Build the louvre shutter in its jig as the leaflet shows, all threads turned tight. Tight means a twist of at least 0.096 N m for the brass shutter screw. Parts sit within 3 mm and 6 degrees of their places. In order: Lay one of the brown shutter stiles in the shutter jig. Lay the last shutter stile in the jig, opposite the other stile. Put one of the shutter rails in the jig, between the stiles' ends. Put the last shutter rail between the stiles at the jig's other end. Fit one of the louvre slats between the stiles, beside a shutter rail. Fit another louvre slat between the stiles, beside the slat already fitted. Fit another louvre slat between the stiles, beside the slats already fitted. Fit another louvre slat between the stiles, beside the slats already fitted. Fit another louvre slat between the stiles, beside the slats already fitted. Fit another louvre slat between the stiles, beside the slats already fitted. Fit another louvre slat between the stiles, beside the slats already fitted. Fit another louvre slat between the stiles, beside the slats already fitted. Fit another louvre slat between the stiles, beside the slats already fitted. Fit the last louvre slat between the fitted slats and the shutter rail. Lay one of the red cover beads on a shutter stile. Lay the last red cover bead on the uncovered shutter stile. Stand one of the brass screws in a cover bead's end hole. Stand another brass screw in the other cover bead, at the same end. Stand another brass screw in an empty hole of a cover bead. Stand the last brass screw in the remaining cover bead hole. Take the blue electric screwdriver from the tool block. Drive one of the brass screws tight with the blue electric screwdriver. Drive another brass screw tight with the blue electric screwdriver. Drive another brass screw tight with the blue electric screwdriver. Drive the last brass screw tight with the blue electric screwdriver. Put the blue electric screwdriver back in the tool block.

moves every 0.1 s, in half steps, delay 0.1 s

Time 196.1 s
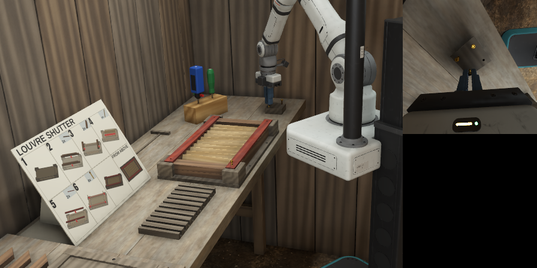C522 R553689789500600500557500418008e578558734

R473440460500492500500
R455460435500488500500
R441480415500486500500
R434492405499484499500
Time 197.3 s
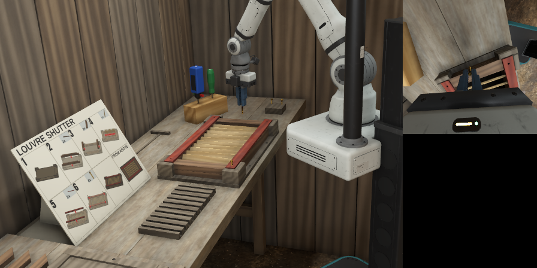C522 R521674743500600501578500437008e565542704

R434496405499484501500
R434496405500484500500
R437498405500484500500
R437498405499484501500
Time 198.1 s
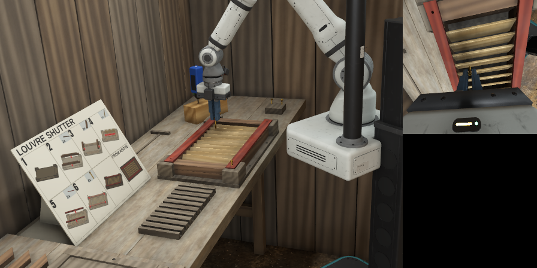C522 R497673706500600501590500456008e552543684

R434498405500488500500
R436498407499488501500
R434496408499488501500
R433496409499488501500
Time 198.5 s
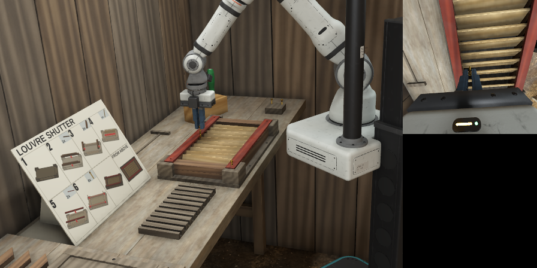C522 R482672683500600500594500465008e545546674

R431498408500488500500
R433498406500488500500
R436496409500488500500
R445496425499490501500
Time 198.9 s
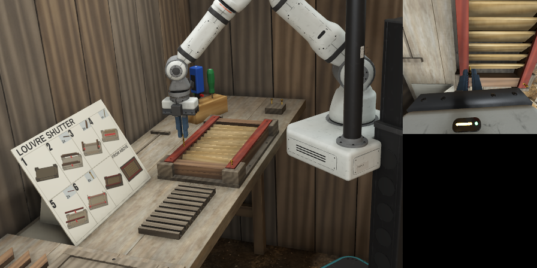C522 R468672664500600501596500473008e538552665

R458498444499492501500
R477500470
R492500488
hold
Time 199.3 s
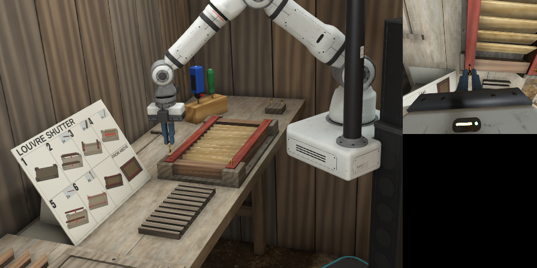C522 R459671652500600500598500479008e534557659

hold
R500508503
R501518504
R501520504
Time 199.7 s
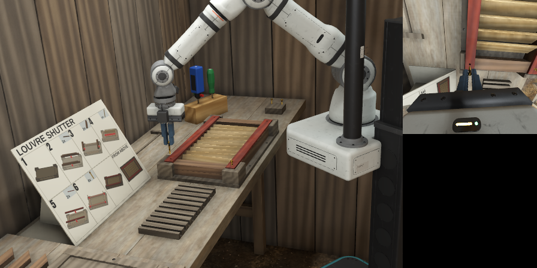C522 R459672652500600500598500479008e533557659

R500514500
R500510500
R500510500
hold
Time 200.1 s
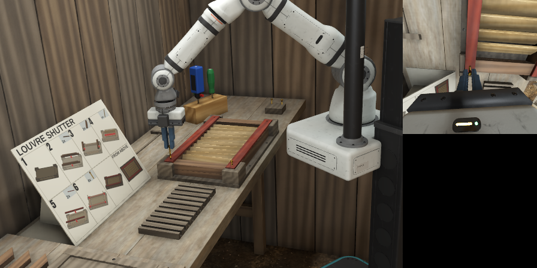C522 R459675652500600500598500479008e532559659

hold
hold
R500508500
R501518499
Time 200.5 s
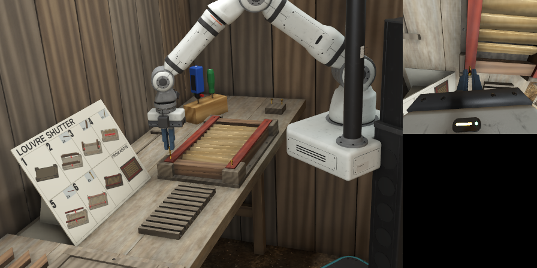C522 R459676652500600500598500479008e532559659

R501524499
R500524500
R500520500
R500514500
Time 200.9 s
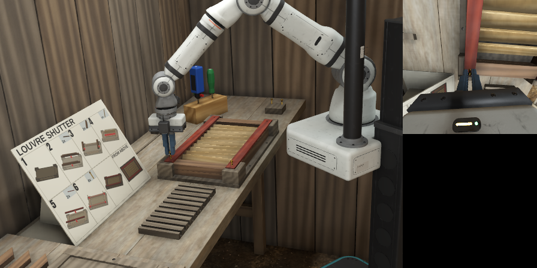C522 R459680652500600500598500479008e530561659

R500510500
R500506500
R500504500
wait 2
R500500500
R500494500
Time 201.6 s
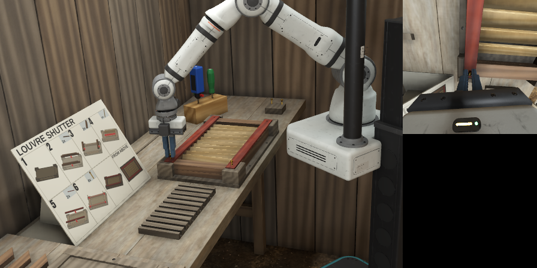C522 R459682652500600500598500479008e529562659

hold
R501494501
R501500501
R499504501
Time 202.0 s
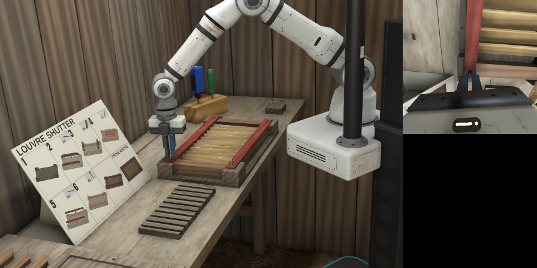C522 R459682652500600500598500479008e529562659

R500508500
R500508500
hold
hold
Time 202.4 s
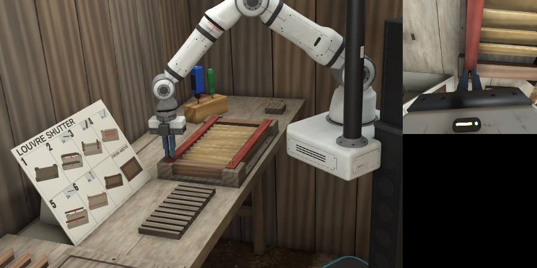C522 R459682652500600500598500479008e529562659

R500500500
R500494500
R500492497
hold
R500502497
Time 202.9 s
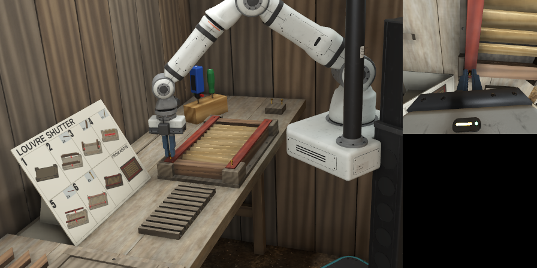C522 R459682652500600500598500479008e529562659

R499506499
R500508500
R500506500
hold
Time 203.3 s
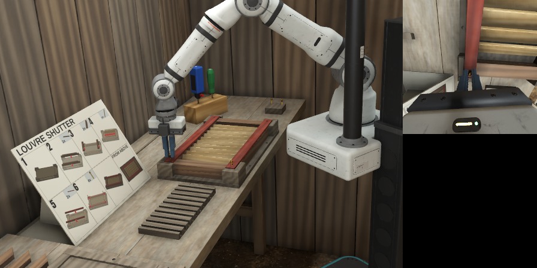C522 R459682652500600500598500479008e529562658

R500500500
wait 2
R500500500500500500510
hold
R500498500
hold
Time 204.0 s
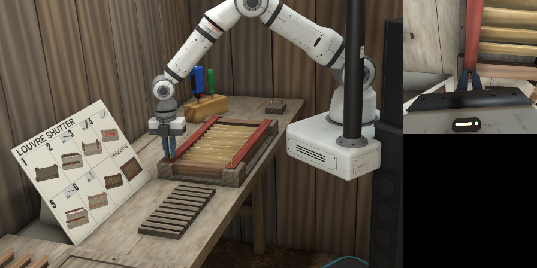C522 R459683652500600500598500479014e529563658

hold
hold
R503474503500500500504
R507450510500502500500
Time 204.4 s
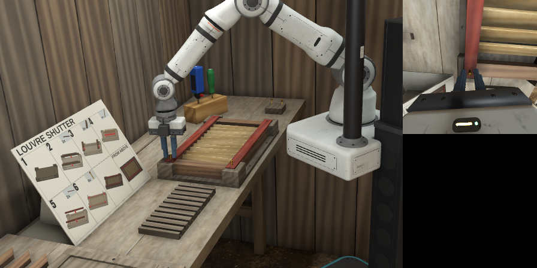C522 R459683652500600500598500479022e529562658

R523446533500506500500
R541464560500510500500
R553484582499512499500
R560496589500512500500
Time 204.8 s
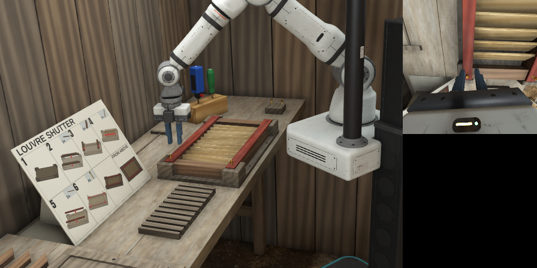C522 R465673661500600500597500474022e535555662

R563504592500514500500
R563504592500514500500
R563504592500514500500
R563504592501514499500
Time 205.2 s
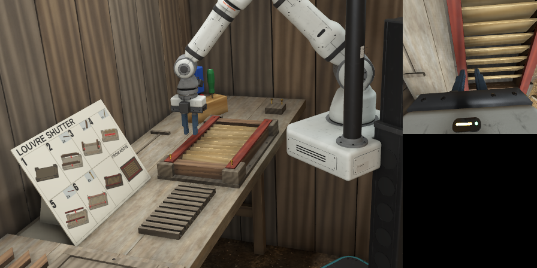C522 R476674677500600499594500466022e541549672

R561504591501514499500
R561504591500514500500
R563504592500514500500
R563506592501514499500
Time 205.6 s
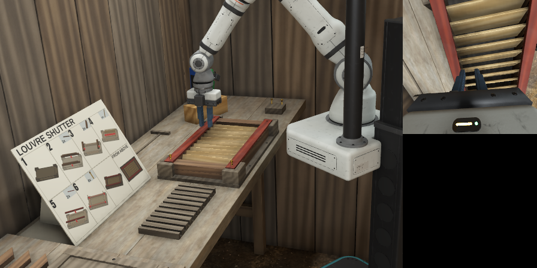C522 R490675699499600499590500456022e548545681

R561506593501514499500
R561504593501514499500
R563504592500514500500
R564504591500514500500
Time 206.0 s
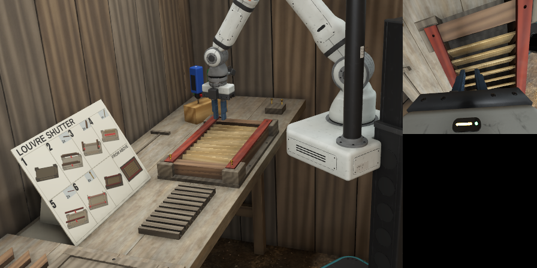C522 R503676718500600499585500447022e553544691

R561504591501514499500
R561504593501514499500
R563506592501514499500
R563506592500514500500
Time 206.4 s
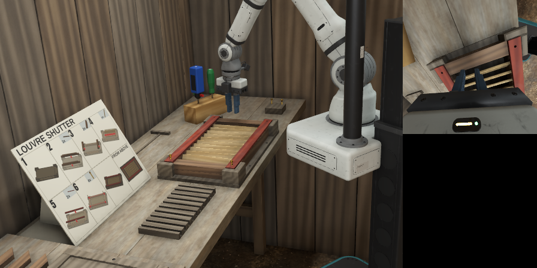C522 R516677737500600499579500439022e559544702

R561504591500514500500
R560504592501514499500
R563504592501514499500
R563504592501514499500
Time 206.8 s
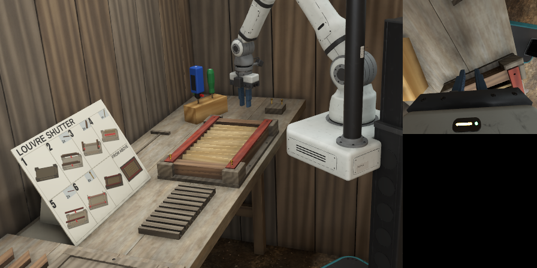C522 R528678756500600499572499431022e566546712

R563504592501514501500
R561504591500514500500
R563504592501514499500
R561504593501514499500
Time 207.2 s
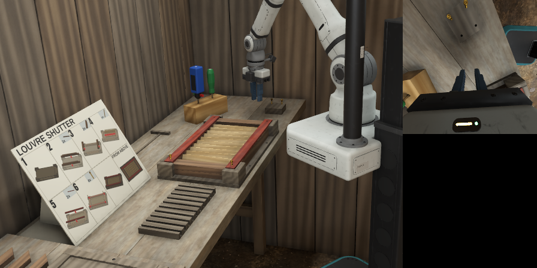C522 R541679775499600499565500424022e572549722

R561506591501514499500
R560506589500514500500
R552504575500512500500
R540502556501508499500
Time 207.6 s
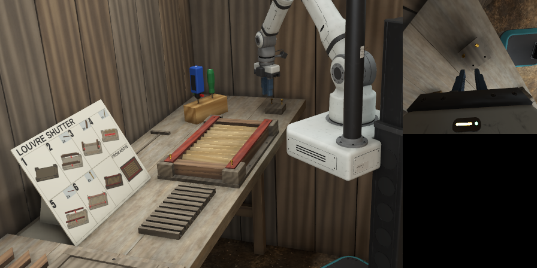C522 R553680794500600499557499418022e579555732

R520500530503504500500
hold
hold
hold
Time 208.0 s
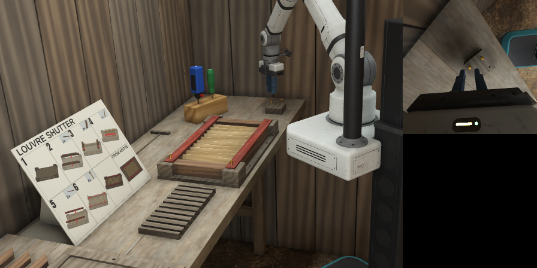C522 R557680800499600500555500416022e582558736

hold
R500520500500500500496
R500538500
R500546500
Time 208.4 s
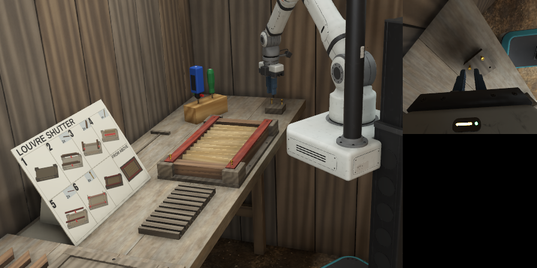C522 R557683799499600500555500416018e581558737

R500536500
R499522499
hold
R500500500
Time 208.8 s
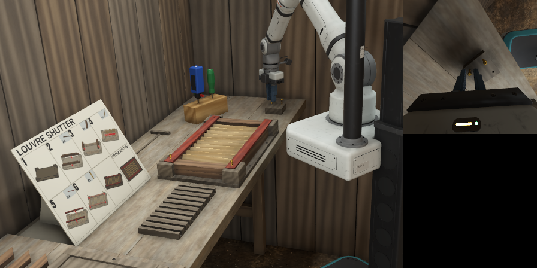C522 R557689800499600500555500416018e580563740

R501498499500500500482
hold
hold
hold
